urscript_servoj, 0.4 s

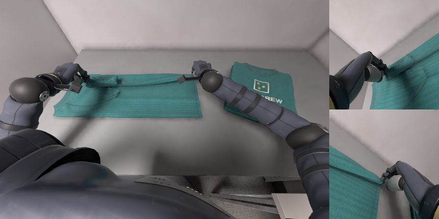R joints 62 22 -75 100 11 -65 65, 625 20 51, 41 12 -91, 87 26 42, 0, tips 13 56 118, 20 55 125, 2 57 125, -12 51 122, -27 53 109. L joints -32 41 48 140 39 -65 24, 395 462 106, 41 12 -91, -87 -26 -42, 0, tips 14 -51 120, 22 -54 126, 4 -51 124, -13 -47 122, -27 -49 109. Torso joints 593. Base. Head 17 57. Camera 117 21 491, 52 16 -84, 29 -96 0
servoj([1.0849, 0.3887, -1.3076, 1.7398, 0.1956, -1.1282, 1.1345]) # right
rq_move(255) # right
set_thumb([0.013, 0.056, 0.118]) # right
set_index([0.020, 0.055, 0.125]) # right
set_middle([0.002, 0.057, 0.125]) # right
set_ring([-0.012, 0.051, 0.122]) # right
set_little([-0.027, 0.053, 0.109]) # right
servoj([-0.5600, 0.7110, 0.8382, 2.4410, 0.6836, -1.1262, 0.4199]) # left
rq_move(255) # left
set_thumb([0.014, -0.051, 0.120]) # left
set_index([0.022, -0.054, 0.126]) # left
set_middle([0.004, -0.051, 0.124]) # left
set_ring([-0.013, -0.047, 0.122]) # left
set_little([-0.027, -0.049, 0.109]) # left
set_torso([0.593])
set_base([0.000, 0.000, 0.0000])
set_head([0.2987, 1.0011])

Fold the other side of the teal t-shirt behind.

servoj([1.0666, 0.3998, -1.3111, 1.7583, 0.1768, -1.1302, 1.1435]) # right
set_thumb([0.019, 0.076, 0.105]) # right
set_index([0.020, 0.036, 0.115]) # right
set_middle([0.005, 0.046, 0.120]) # right
servoj([-0.6244, 0.6468, 0.8297, 2.4537, 0.6801, -1.1142, 0.3835]) # left
set_thumb([0.020, -0.076, 0.104]) # left
set_index([0.019, -0.031, 0.115]) # left
set_middle([0.004, -0.044, 0.120]) # left
set_little([-0.028, -0.050, 0.109]) # left
set_base([0.000, 0.000, -0.0003])
set_head([0.2965, 1.0010])
